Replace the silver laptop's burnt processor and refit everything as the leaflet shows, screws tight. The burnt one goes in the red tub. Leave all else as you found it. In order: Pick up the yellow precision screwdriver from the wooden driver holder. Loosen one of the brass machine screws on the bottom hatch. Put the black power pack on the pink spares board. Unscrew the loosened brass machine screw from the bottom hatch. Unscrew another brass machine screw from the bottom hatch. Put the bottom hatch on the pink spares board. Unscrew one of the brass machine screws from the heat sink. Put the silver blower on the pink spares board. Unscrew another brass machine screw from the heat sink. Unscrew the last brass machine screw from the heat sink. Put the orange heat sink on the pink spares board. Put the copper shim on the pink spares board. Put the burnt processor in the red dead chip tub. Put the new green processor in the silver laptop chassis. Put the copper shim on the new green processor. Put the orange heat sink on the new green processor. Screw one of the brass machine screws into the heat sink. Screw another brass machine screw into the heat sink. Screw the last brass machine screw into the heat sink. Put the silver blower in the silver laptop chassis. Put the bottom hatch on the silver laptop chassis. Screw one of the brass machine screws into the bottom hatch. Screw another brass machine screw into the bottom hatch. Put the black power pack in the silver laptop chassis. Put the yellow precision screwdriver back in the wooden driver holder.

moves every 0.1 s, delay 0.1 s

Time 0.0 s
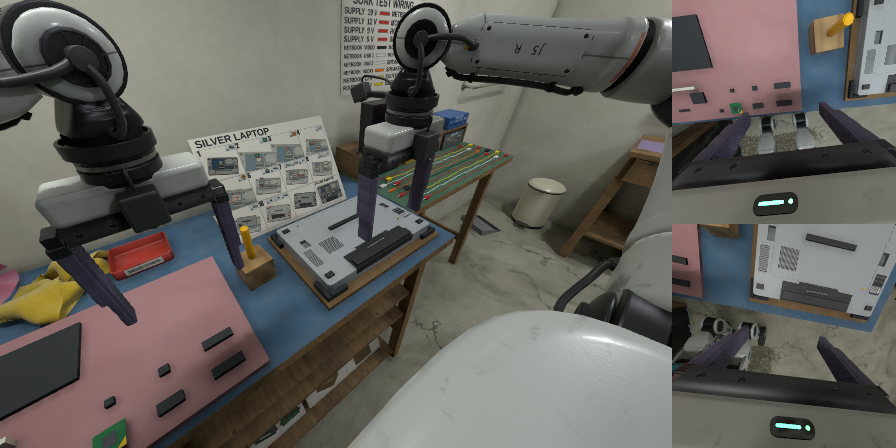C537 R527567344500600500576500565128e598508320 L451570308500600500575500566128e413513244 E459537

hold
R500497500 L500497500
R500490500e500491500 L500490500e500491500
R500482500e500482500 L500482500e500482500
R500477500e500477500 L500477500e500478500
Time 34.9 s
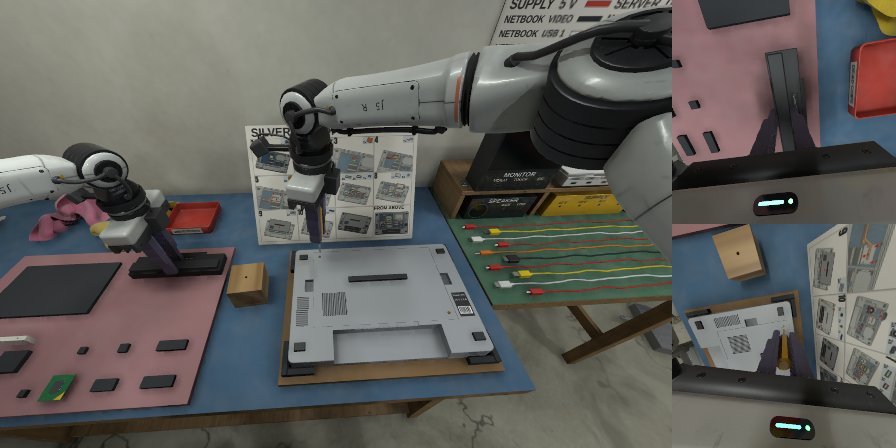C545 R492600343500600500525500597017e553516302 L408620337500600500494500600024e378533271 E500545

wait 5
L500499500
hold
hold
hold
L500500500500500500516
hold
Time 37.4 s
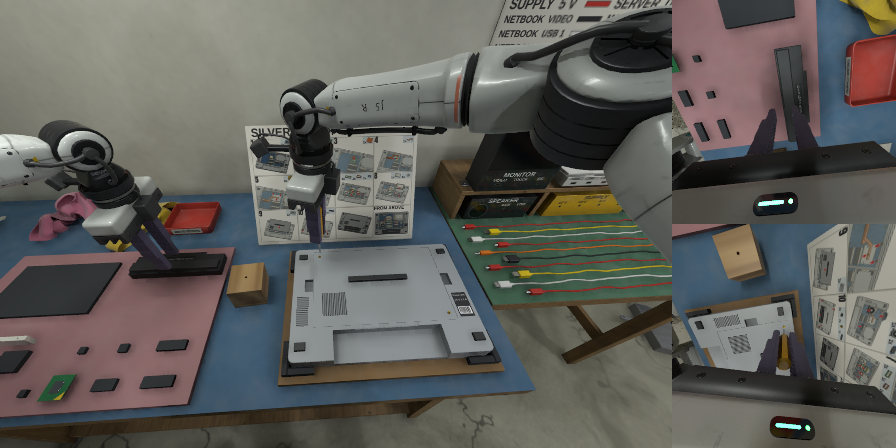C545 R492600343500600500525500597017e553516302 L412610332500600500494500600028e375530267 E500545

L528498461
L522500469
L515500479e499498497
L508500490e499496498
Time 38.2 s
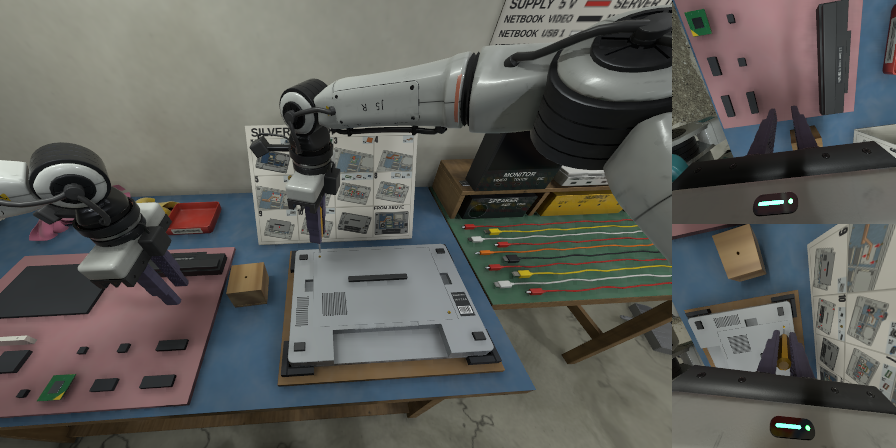C545 R492600343500600500525500597017e553516302 L426608313500600500494500600028e372529261 E500545

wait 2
R500503500
R500506500
R500507500
R500505500
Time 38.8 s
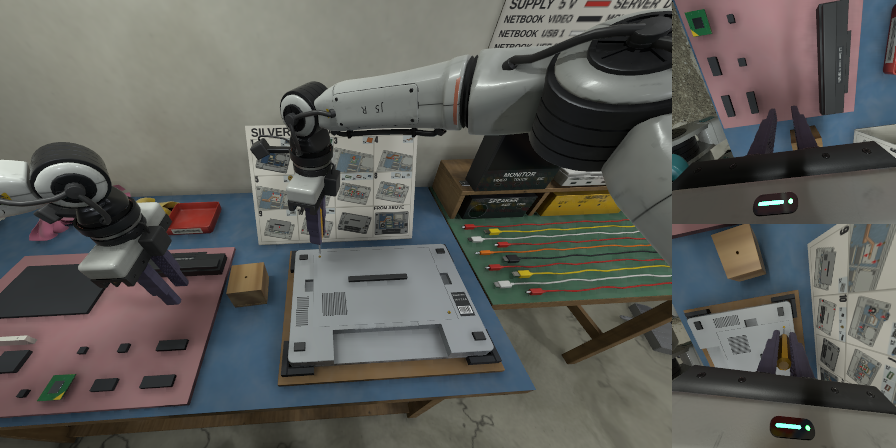C545 R492601343500600500525500597017e553516302 L426608313500600500494500600028e372529261 E500545

R500504500
R500504500500496500500
R500504500500475500500
R500504500500453500500
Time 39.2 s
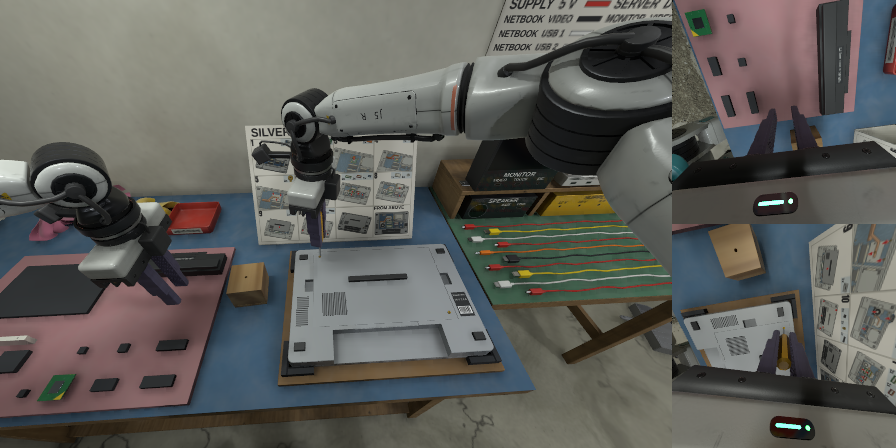C545 R492603343500600500523500597017e553517302 L426608313500600500494500600028e372529261 E500545

R500505500500443500500
R500505500500441500500
R501505500500441500500
R501505499499440500500
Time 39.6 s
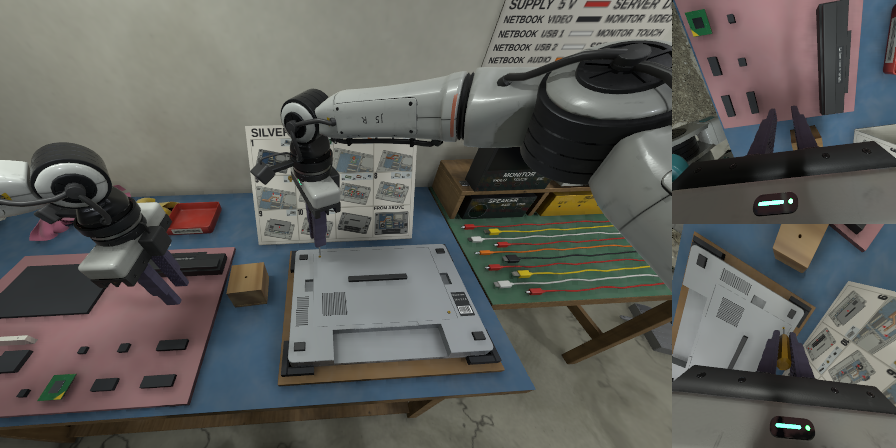C545 R492603343500600500448500585017e554521303 L426608313500600500494500600028e372530262 E500545

R501505499499440499500
R501505499500441500500
R501505500500441500500
R501505500499440500500
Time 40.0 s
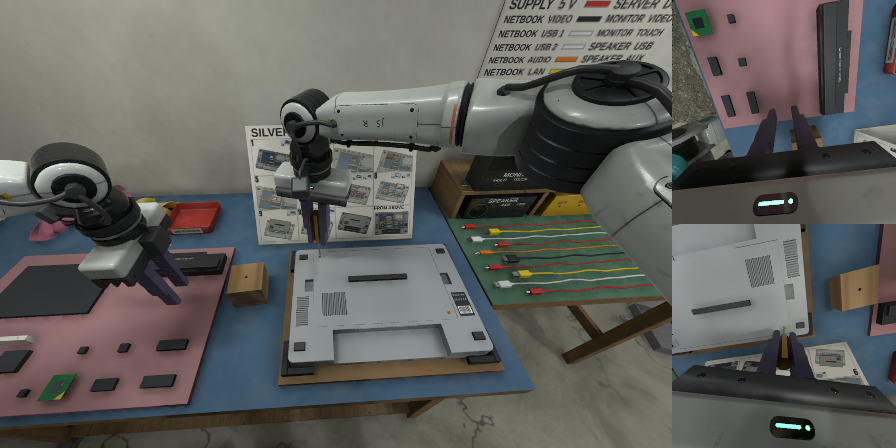C545 R492603343500600501401500514017e556523304 L426608313500600500494500600028e372530262 E500545

R500505500499440500500
R500505500499440500500
R501505500500441500500
R501505500500441500500
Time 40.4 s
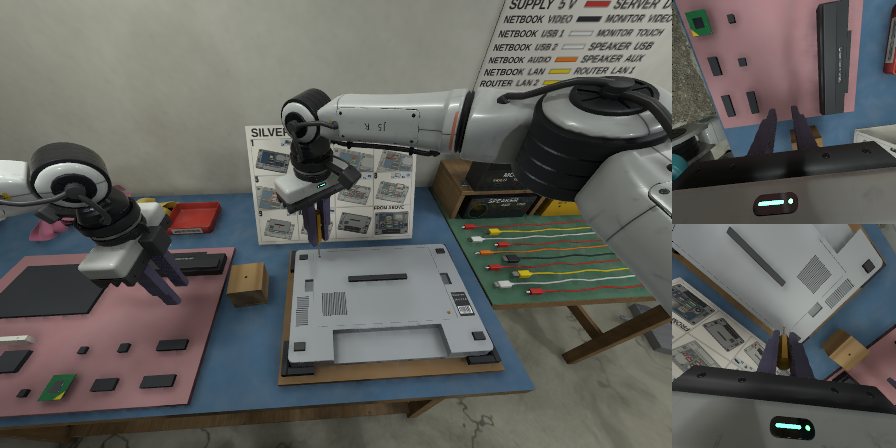C545 R492603343500600500427500431017e556526305 L426608313500600500494500600028e372530262 E500545

R501505500499440500500e500505501
R500505499499440499500e499503500
R500505499499440499500
R500505499499440499500
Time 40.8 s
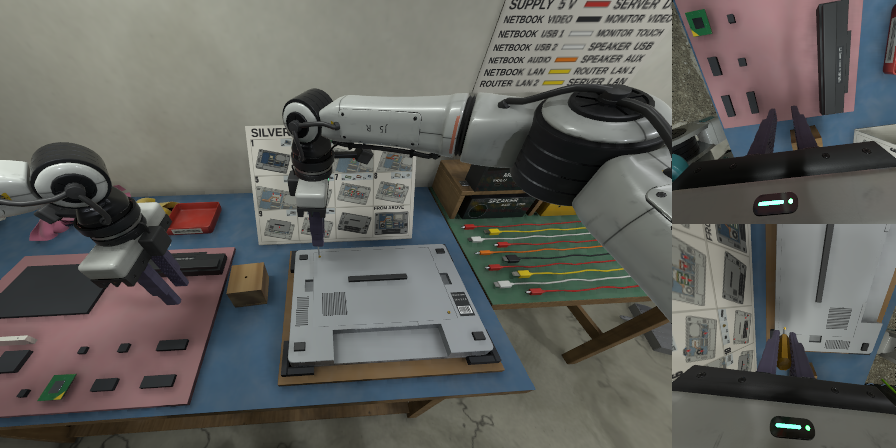C545 R492603343500600501507501400017e557527305 L426608313500600500494500600028e372530261 E500545

R501505500499441500500
R501505500499441500500
R501505499499440499500
R500505499500440499500
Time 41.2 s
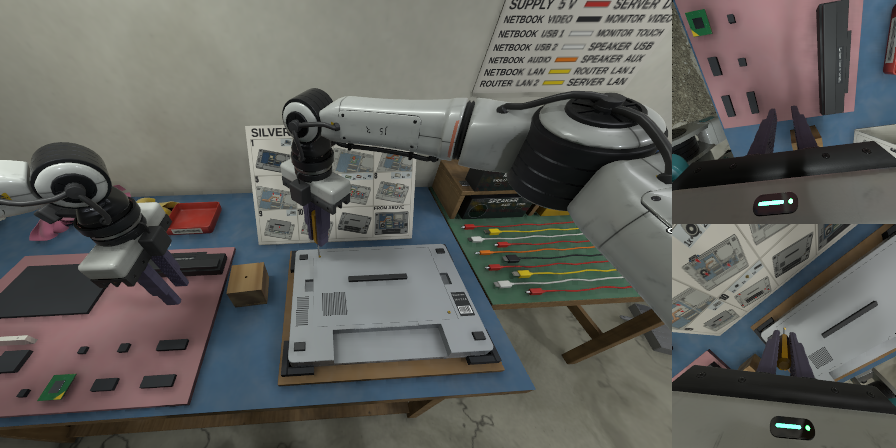C545 R492603343499600500582501443017e557529305 L426608313500600500494500600028e372530262 E500545

R499504500500441500500
R500503499499441500500
R500503499499440500500
R500503499500444500500
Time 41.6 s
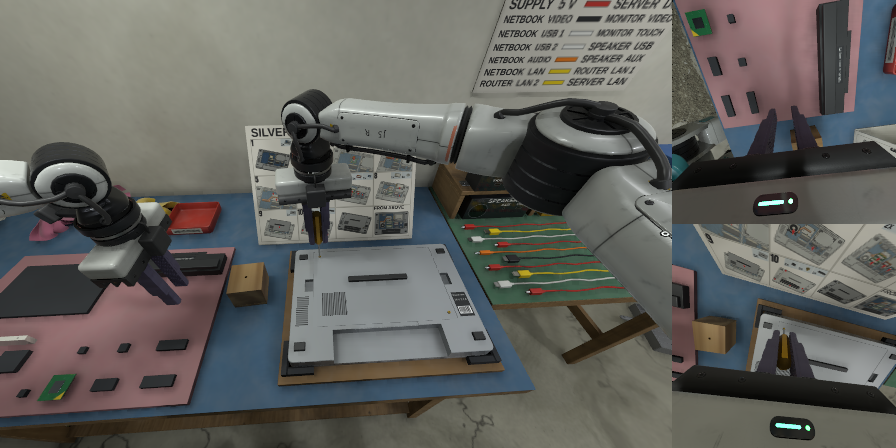C545 R492603343500600500596500528017e557531305 L426608313500600500494500600028e372530261 E500545

R500503499500465499500
hold
R501503500
R501503500499500500500
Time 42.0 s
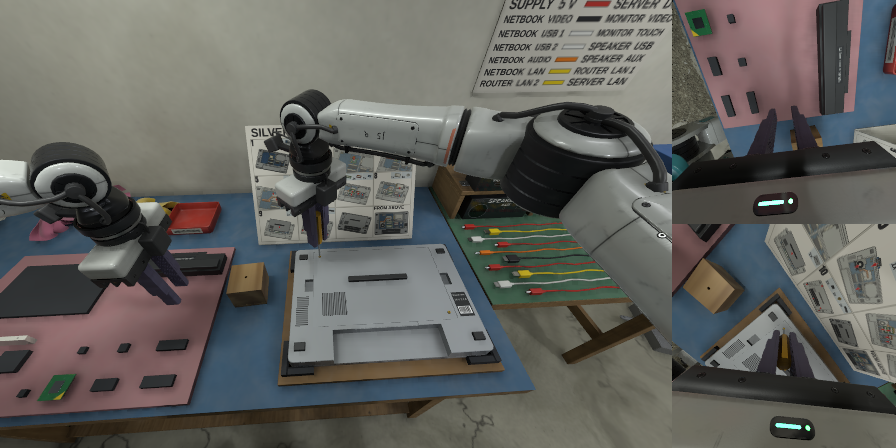C545 R492603343500600501569499573017e557532305 L426608313500600500494500600028e372529261 E500545

hold
hold
R501499500
R500495500500504500500
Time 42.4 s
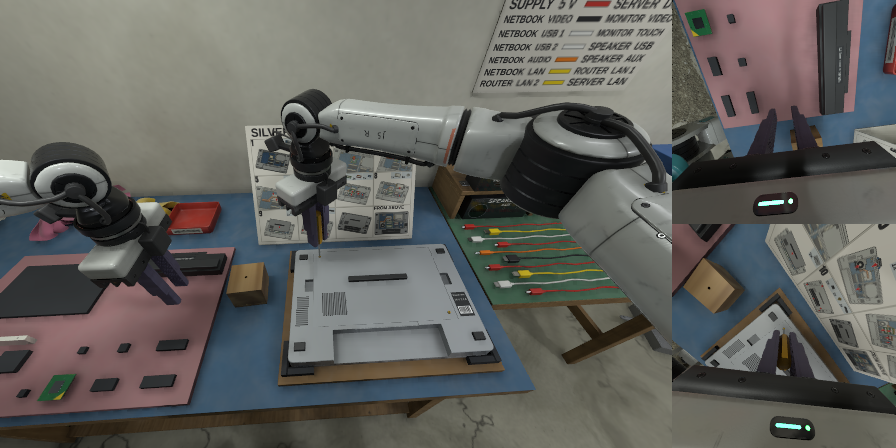C545 R492603343500600500568500573017e557532305 L426608313500600500494500600028e372529261 E500545

R500495500500524500500
R500497500500546500500
R500499500500556500500e498494500
R500500500500558500500
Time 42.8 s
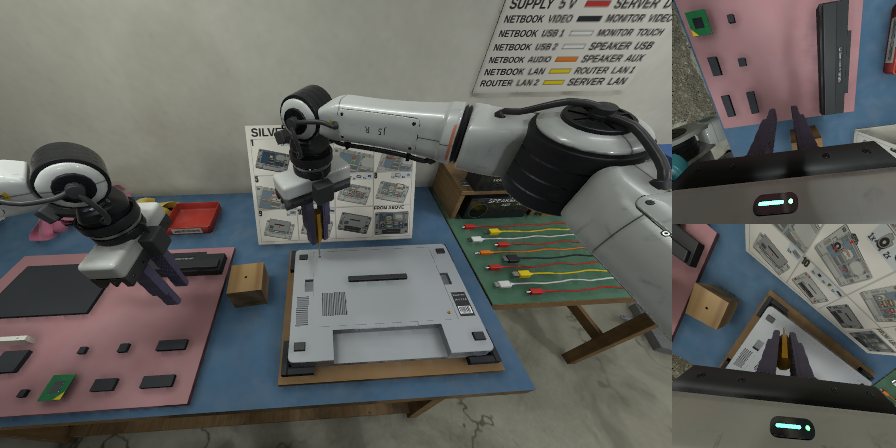C545 R492602343500600500590500544017e557531305 L426608313500600500494500600028e372529261 E500545

R500500500500559500500
R501500500500558500500
R501499500500558500500
R500500500500558500500
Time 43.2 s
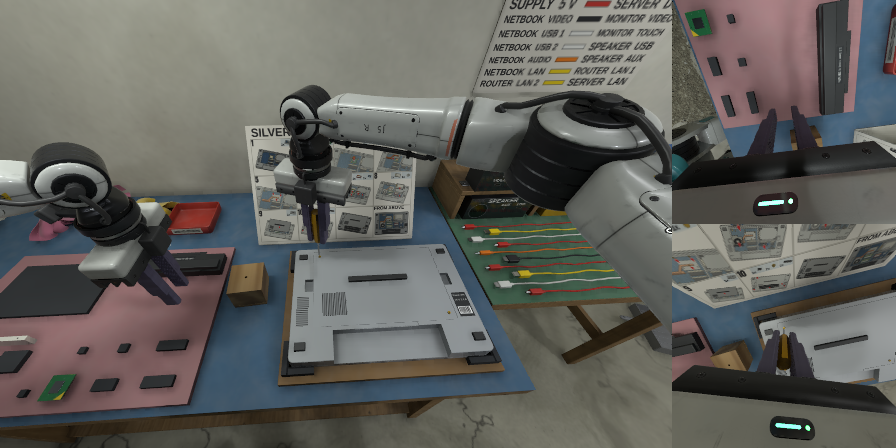C545 R492602343500600500591500459017e557529305 L426608313500600500494500600028e372529261 E500545

R500500500500558500500
R500500499500559500500
R500500499501559500500
R500500500501558500500e500492499
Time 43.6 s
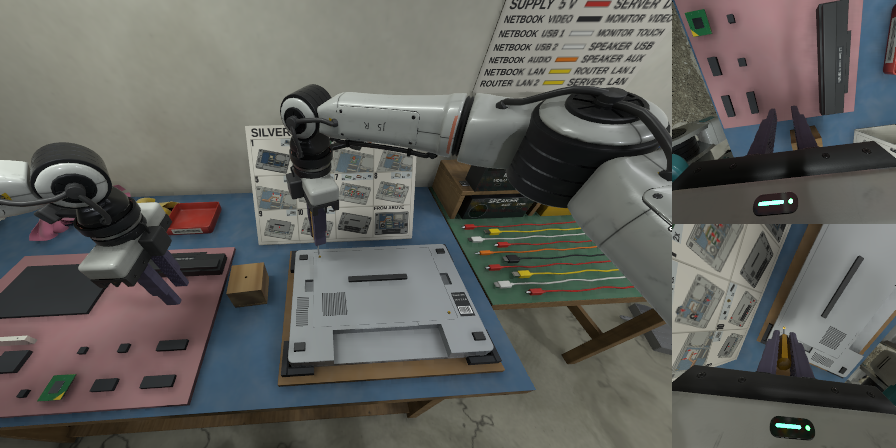C545 R492602343500600499526499403017e556528305 L426608313500600500494500600028e372530261 E500545

R500500500500558500500
R500500500500558500500
R500500500500559500500
R499499499500559500500
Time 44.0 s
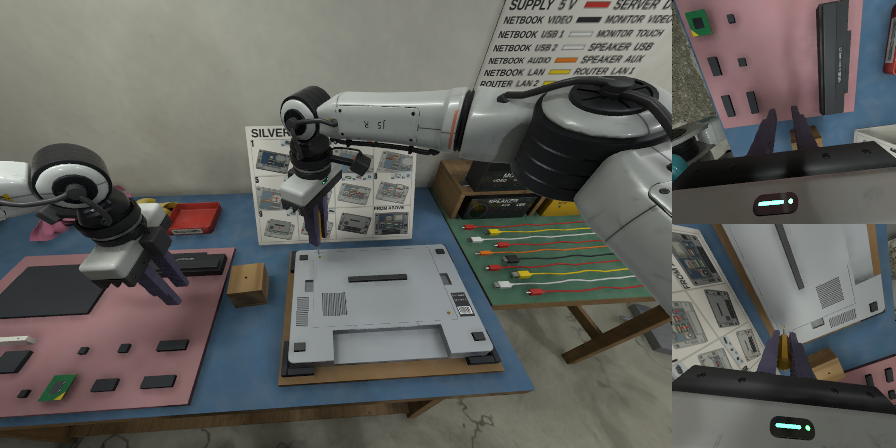C545 R492602343500600500442500418017e556526304 L426609313500600500494500600028e372530261 E500545

R499500500501558500500
R500500500501558500500
R500500500500558500500
R500500500500558500500
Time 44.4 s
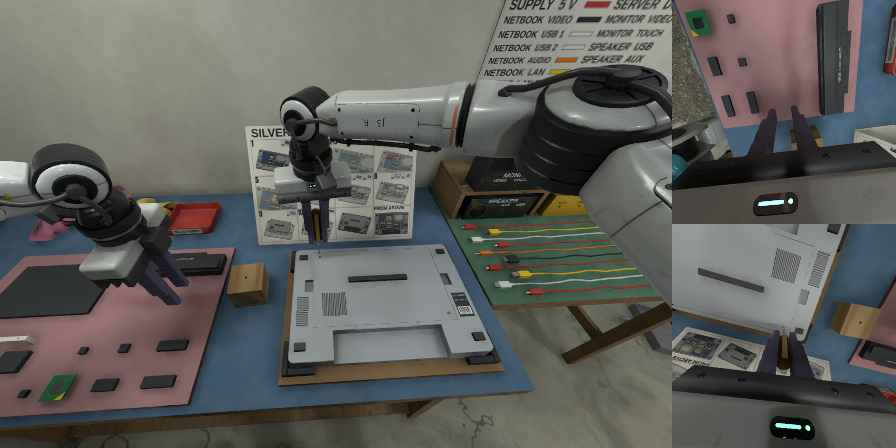C545 R492602342500600500400500493017e556523304 L426609313500600500494500600028e372530261 E500545

R499500500500559500500e496490497
R499499500500559500500
R500499500500558500500
R500500501500558500500
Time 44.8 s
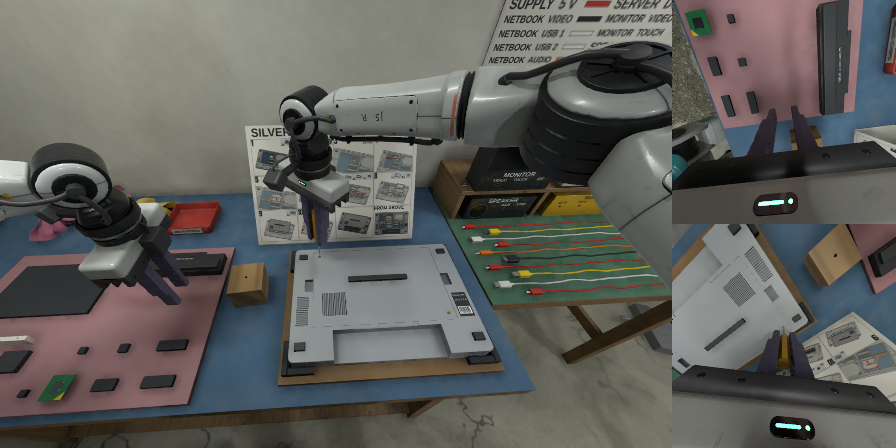C545 R492602343500600500432500573017e554520303 L426608313500600500494500600028e372530261 E500545

R501502500500558500500
R500502500500554500500
R500504500500534500500
R500505500500508500500
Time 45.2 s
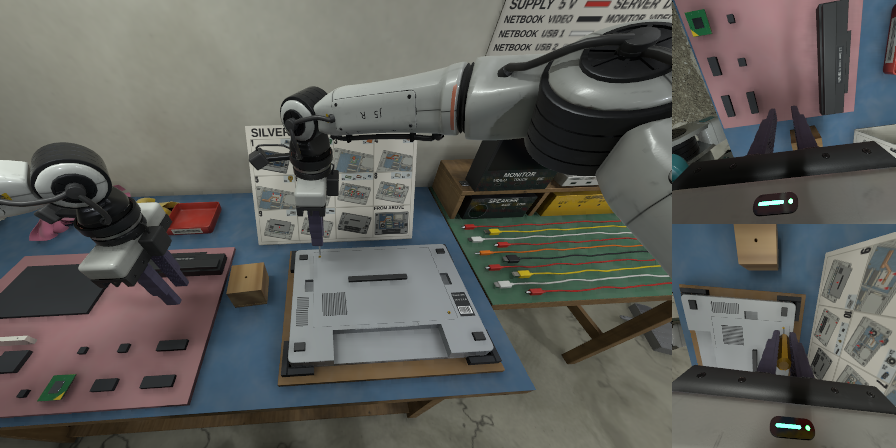C545 R492602343500600500510500599017e553517302 L426608313500600500494500600028e372530261 E500545

R500505500500477500500
R500505500500454500500
R501505500500444500500
R501505501500441500500
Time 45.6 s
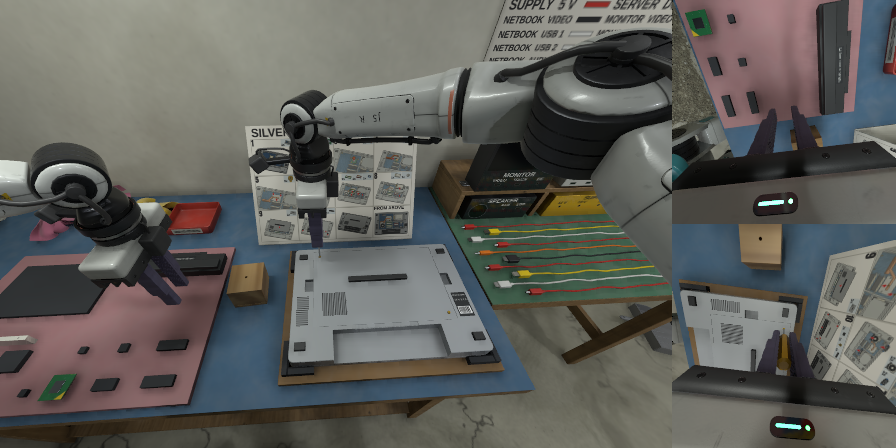C545 R492603343500600500486500599017e553519303 L426608313500600500494500600028e372530262 E500545

R501505501500440500500
R501505501500440500500
R501505501500441500500
R501505501500441500500
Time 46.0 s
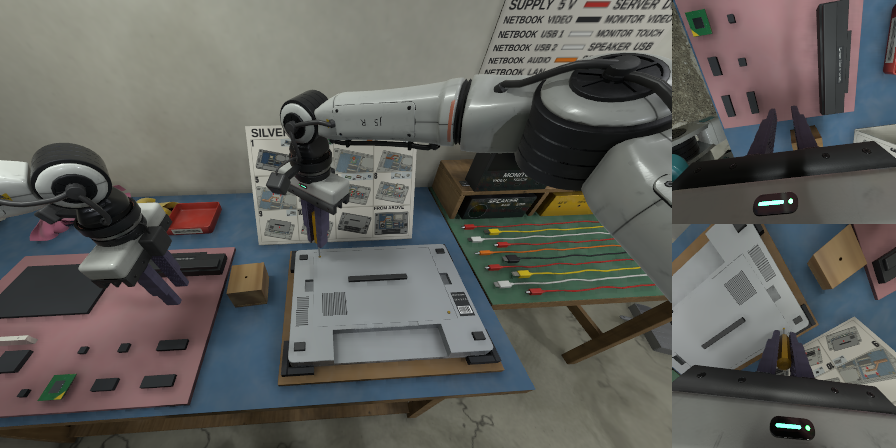C545 R492603342500600499415501552017e554522304 L426608313500600500494500600028e372530262 E500545

R501505502500440501500
R501505502500440501500
R500505502501441501500
R500505502501441501500
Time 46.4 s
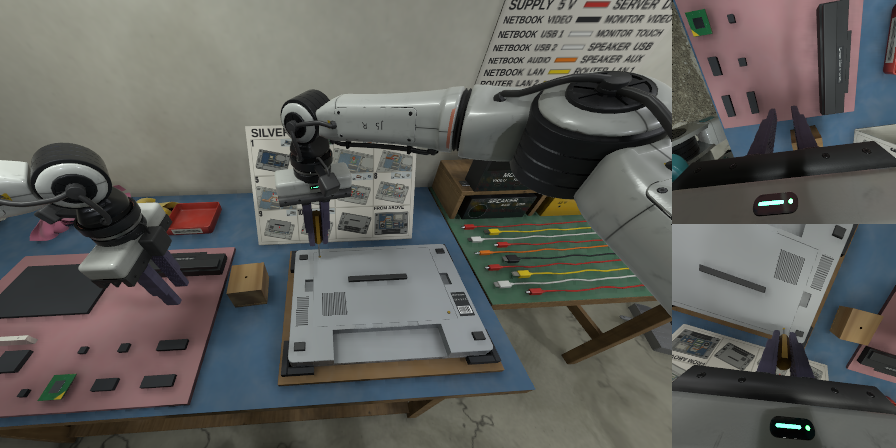C545 R492603342500600499403500477017e555525304 L426608313500600500494500600028e372530262 E500545

R500505502501441501500
R499505502500441501500
R499505502500440501500e500504501
R499505502500440501500
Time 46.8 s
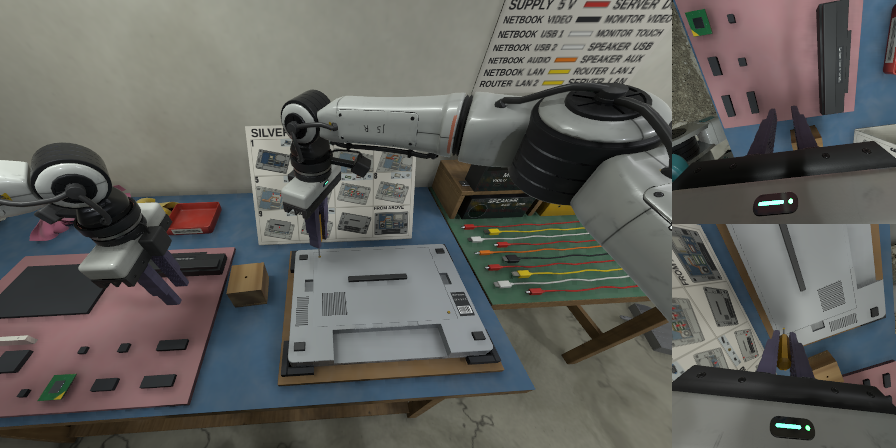C545 R493603343501600500465500406017e556527305 L426608313500600500494500600028e372530262 E500545

R499505501500440501500
R498505501500441501500
R498505501500441501500
R499505501500440501500
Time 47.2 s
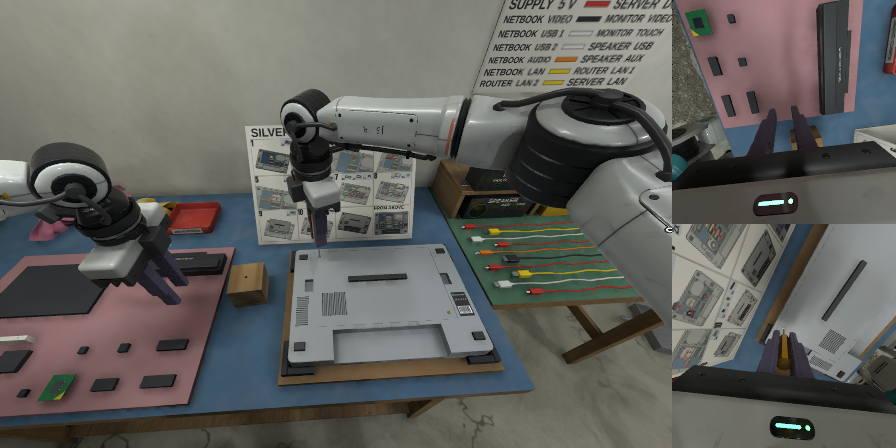C545 R492603343501600500551499414017e556528305 L426608313500600500494500600028e372530262 E500545

R499505500499440501500
R499505500499441501500
R499505500500441501500
R499505500500440500500
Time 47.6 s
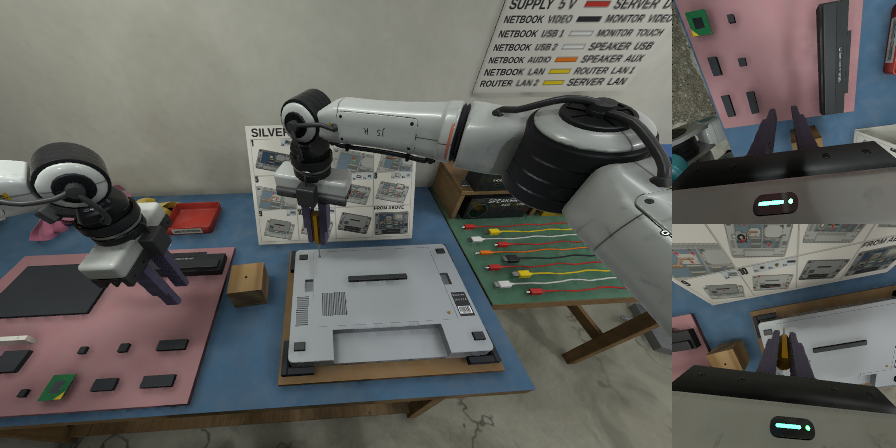C545 R492603343500600500599500485017e556530305 L426608313500600500494500600028e372530261 E500545

R499505500500440500500
R499505500499445500500
R500505500500465500500
R500506500500487500500
